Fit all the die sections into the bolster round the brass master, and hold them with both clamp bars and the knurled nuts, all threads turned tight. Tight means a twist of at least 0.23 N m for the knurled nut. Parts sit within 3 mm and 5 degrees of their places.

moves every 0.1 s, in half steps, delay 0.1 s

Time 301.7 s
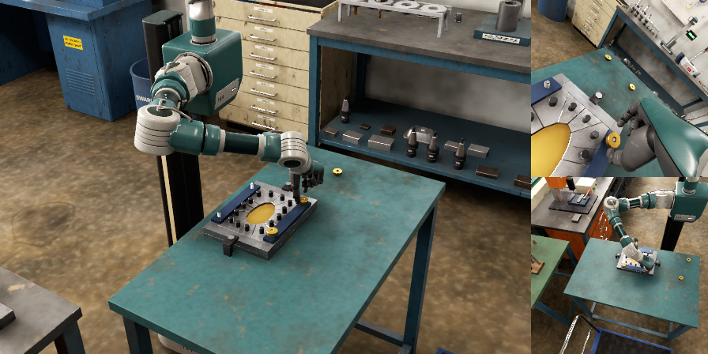C533 R516734594500600499540501592024t514520624i515574625m506543574r490540566l479539559e431667561

R499478502e497488501
hold
hold
hold
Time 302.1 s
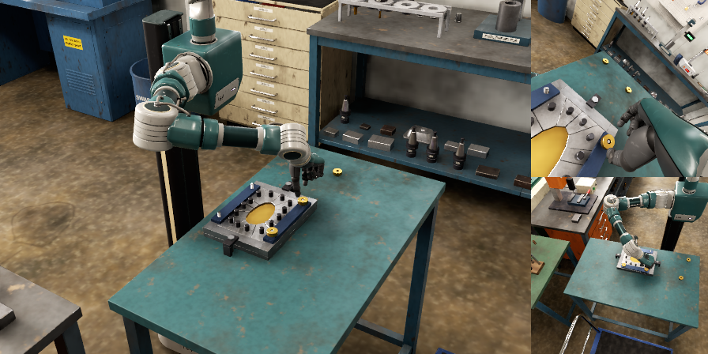C533 R516730594500600499540501592024t514520624i515574625m506543574r490540566l479539559e430664561

R499498504 B499500500
B491503500
B477509500
B462516501
B452520501
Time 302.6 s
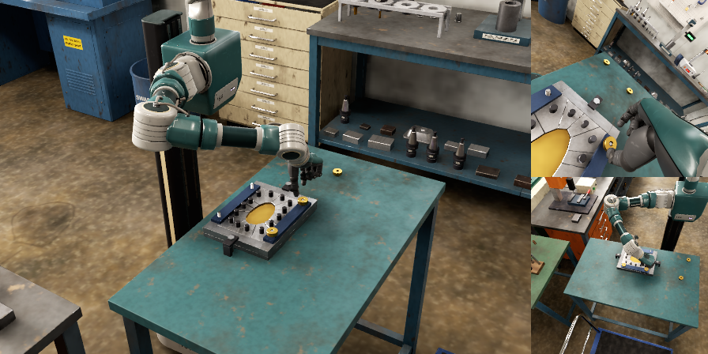C533 R514730596499600500540500592024t514520624i515574625m506543574r490540566l479539559e427664564

B448522500
B452520500
B463515500
B478509501
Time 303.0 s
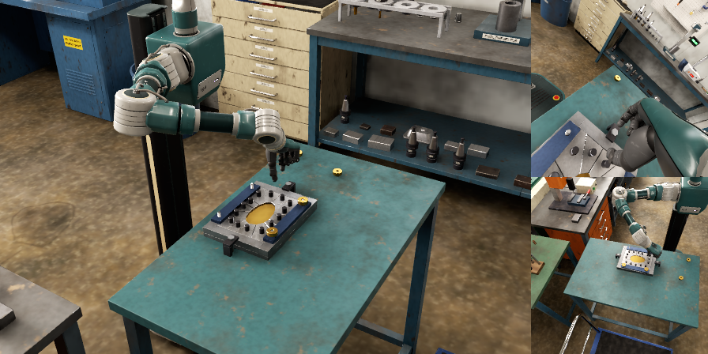C533 R499729614500600499540501592024t514520624i515574625m506543574r490540566l479539559e414664581

hold
hold
hold
hold
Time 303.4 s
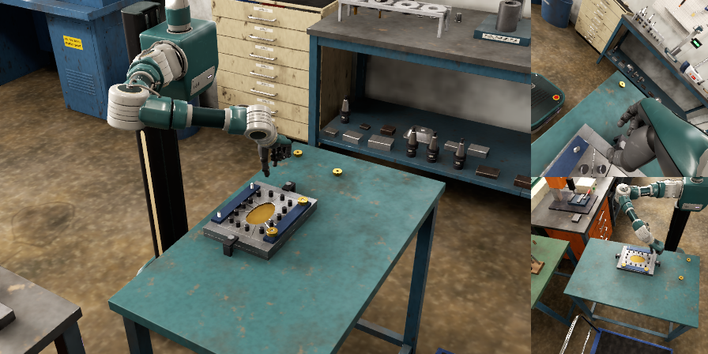C533 R496730618500600499540501592024t514520624i515574625m506543574r490540566l479539559e410665586

R497496508
hold
hold
hold
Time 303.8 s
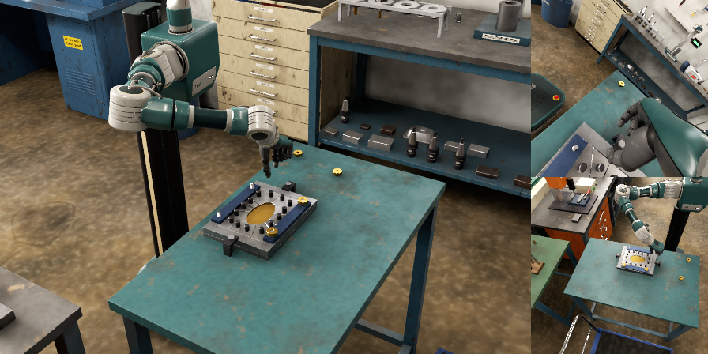C533 R496730618500600499540501592024t514520624i515574625m506543574r490540566l479539559e411664585

R505500517500488500500
R511498536500476500500
R518498555500462500500
R523498568500452500500
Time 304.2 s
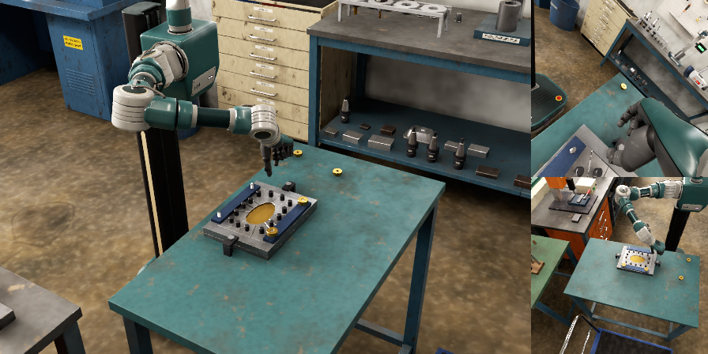C533 R497730621500600499532501595024t514520624i515574625m506543574r490540566l479539559e414664586

R528498582500440500500
R534500595500430500500
R537500605500422500500
R537500609500420500500
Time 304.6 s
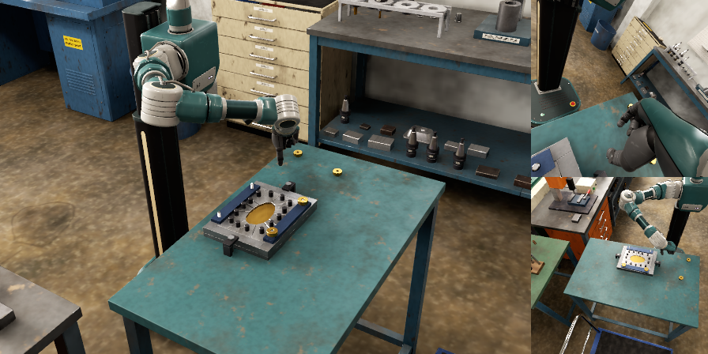C533 R504730640500600499485501599024t514520624i515574625m506543574r490540566l479539559e440663591

R537498611501418498500e631500568
R536502608501420498500e628500582
R533514603500424500500
R530530594500432500500
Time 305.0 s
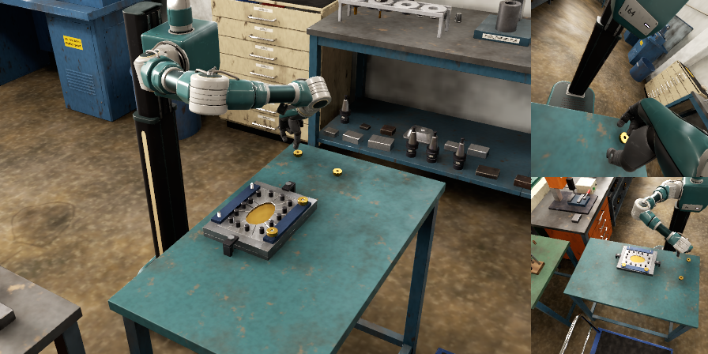C533 R511730659500600499438501579024t514520624i515574625m506543574r490540566l479539559e460663602

R523544572498446499500
R516550550498462499500
R508548526500480500500
R502538511501492498500
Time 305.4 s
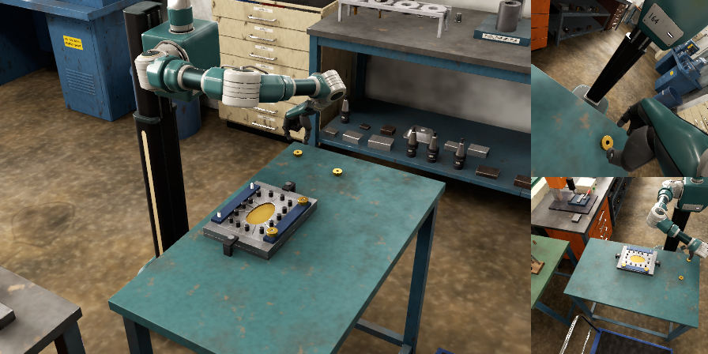C533 R516738674500600498412501548024t514520624i515574625m506543574r490540566l479539559e477668618

R499524504
hold
hold
hold
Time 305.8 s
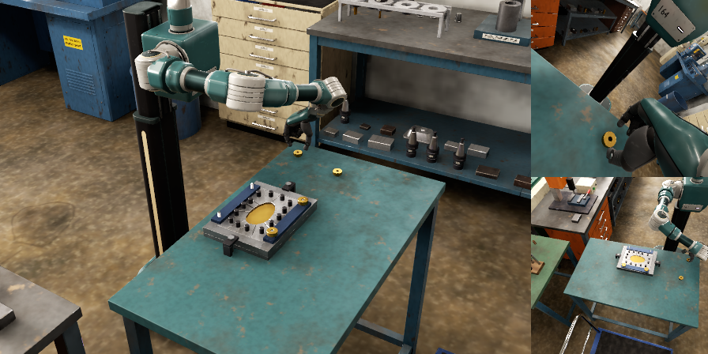C533 R516743675501600499411501545024t514520624i515574625m506543574r490540566l479539559e479671620

hold
hold
R500498500
hold
hold
R499500502
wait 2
R499514504t501506500i500496500
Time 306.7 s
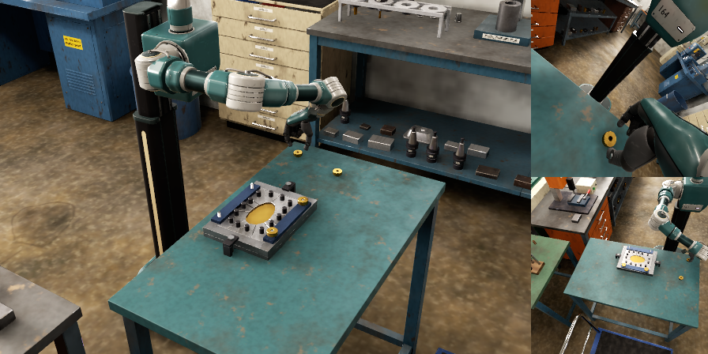C533 R516743675501600499411501545024t514520624i515574625m506543574r490540566l479539559e479671620

R499526504499500502500
R499528504t500505500i499496500
R499520502t500504500i500496500
R499514502t500504500i500496500
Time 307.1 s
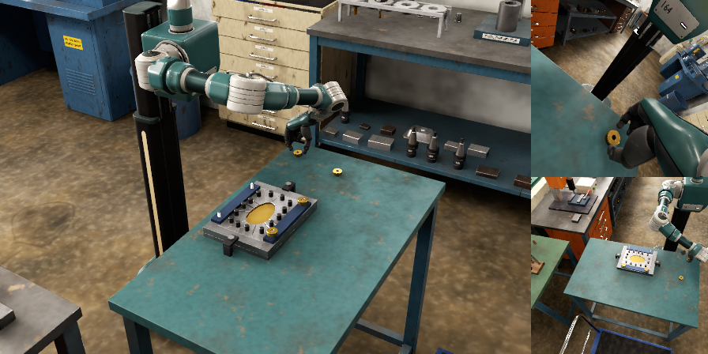C533 R516747675500600499411501545017t515525624i515571625m506543574r490540566l479539559e480674621

R499508502t500504500i500495500
R499504502t500505500i500495500
Rt500499500i500498500
Rt500504499i500496499m500500499r500500499
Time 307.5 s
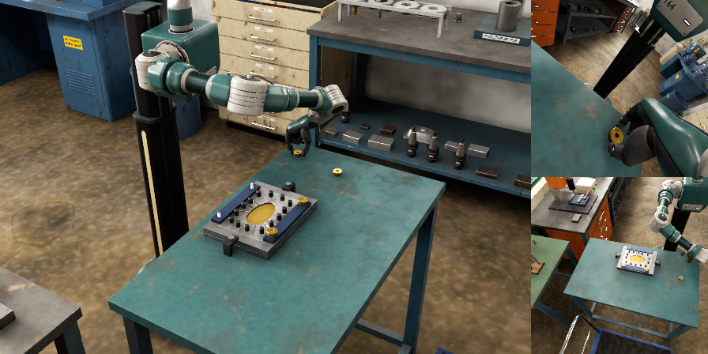C533 R516749675500600499411501545012t515528625i515567626m506543574r490540566l479539559e480675621

Rt501508498i501492498m500500497r500500497l500500498
Rt501509498
Rt501510498i501492498m500500497r500500497l501500497
Rm500500497r500500497
Rm500500497l501501498
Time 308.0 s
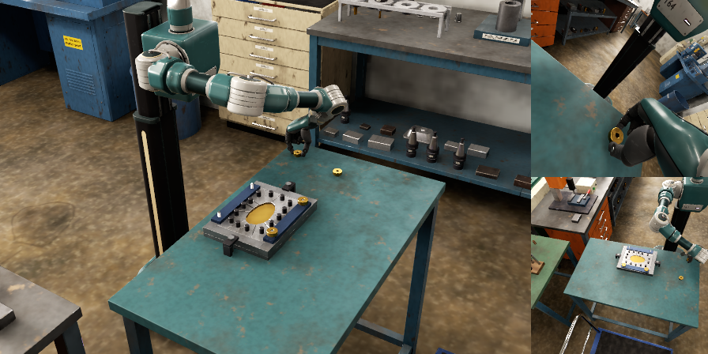C533 R516750675500600499411501545010t515529624i515566625m506544571r490540563l479539557e480675621

Rt500510497i501490497m500500497r500500497l500500498
Rt501514496i502486496m500500497l500500498
R499496504m500500497r500501497l500500498
R499486504t501515496i502486496m500500497r500501497l500501498
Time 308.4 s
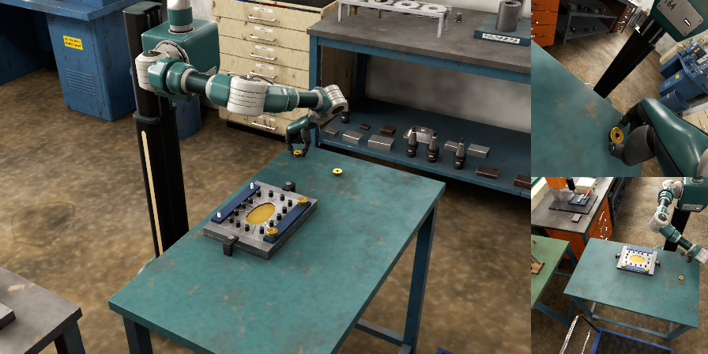C533 R516750675500600499411501545010t515530624i515566625m506544567r490540560l479539554e480675621

R499470502m500500497l500501498
R496448499500498500500m500501498r500501498
R492434493500492500500l500501499
R478430467500472500500
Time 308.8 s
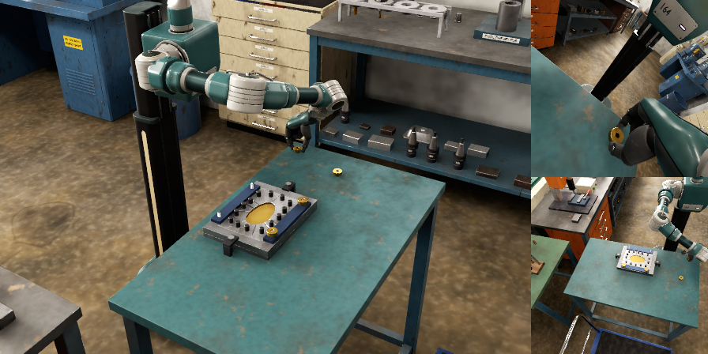C533 R516742674500600499410501544010t515530624i515566625m506544563r490541557l478541552e478670620

R462438440500450500500m500501499r500501499l500501499
R448458415500430500500e467462467
R441480403500420500500e463454468
R437494397499414502500e454456462
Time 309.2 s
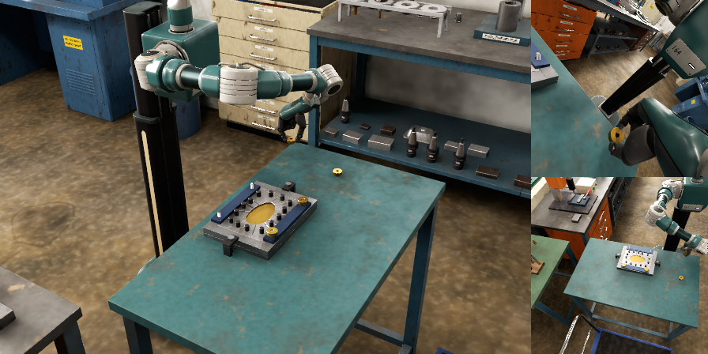C533 R510732663501600499401501515010t515530624i515566625m506545562r490542556l478542551e474664615

R435498396497414501500e443474452
R433502395497414501500e431488443
R434502393497414501500e419488441
R436500394497414501500e405486440
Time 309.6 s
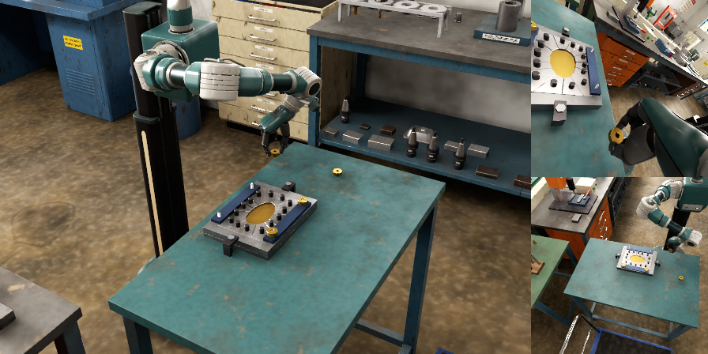C533 R497731642501600499410501456010t515530624i515566625m506545562r490542556l478542551e462657605

R436498394497414501500e386488440
R436500394497414501500e366494441
R434500393499414502500e341502447
R434500393499414502500e312518456
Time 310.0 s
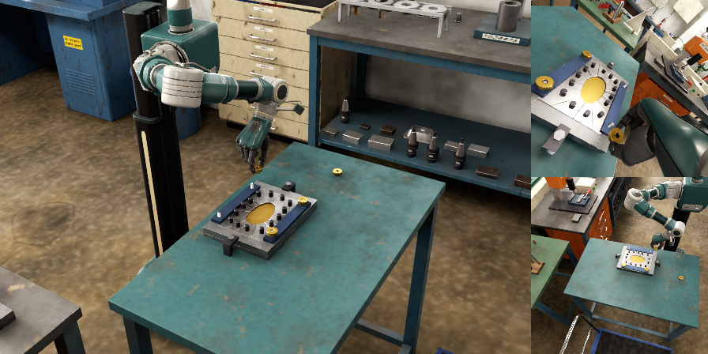C533 R484731619501600499451500413010t515530624i515566625m506545562r490542556l478542551e438655592

R435500396498414499500e285546472
R439500404498420499500e281572496
R444502414498426499500e289596524
R451502423498432499500e317610547
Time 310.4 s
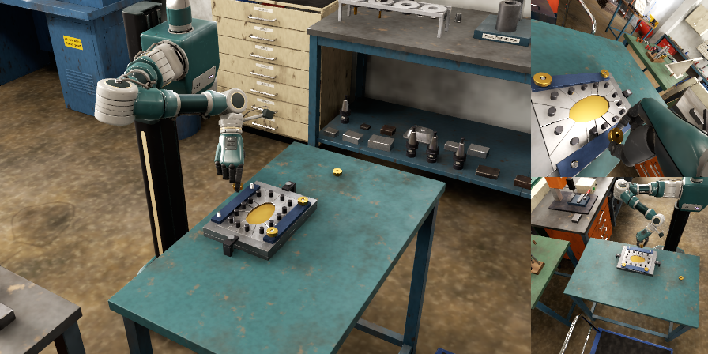C533 R472731598500600500508500400010t515530624i515566625m506545562r490542556l478542551e397663586

R455502429498438499500e347604558
R464504440498452499500e391568554
R472512458496468499500
R487512478496484499500
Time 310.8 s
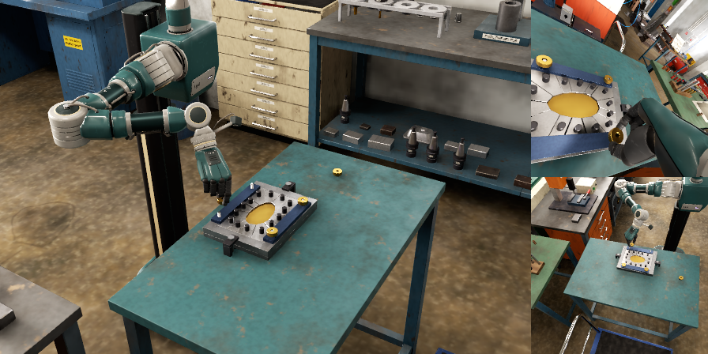C533 R462732582500600500551500414010t515530624i515566625m506545562r490542556l478542551e365682598

R494506492498494499500
hold
hold
R498504506
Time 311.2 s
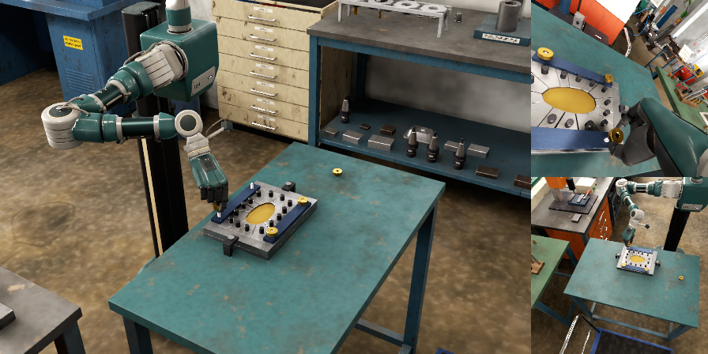C533 R461733580500600499555499416010t515530624i515566625m506545562r490542556l478542551e363683599

R499508508
R500508506
R501506504
hold
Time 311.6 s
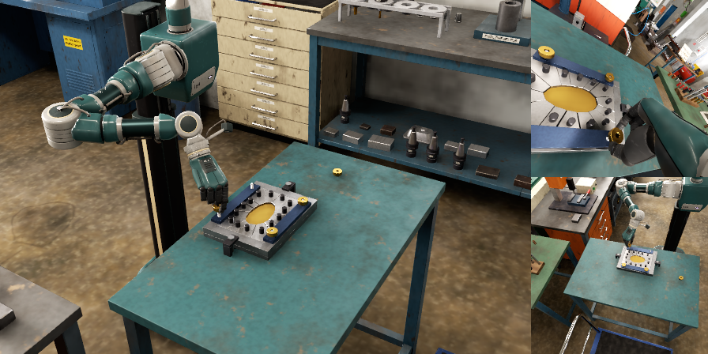C533 R461735581500600499555499416010t515530624i515566625m506545562r490542556l478542551e363683599

R499504502
R499504502
R499504502
R501504504
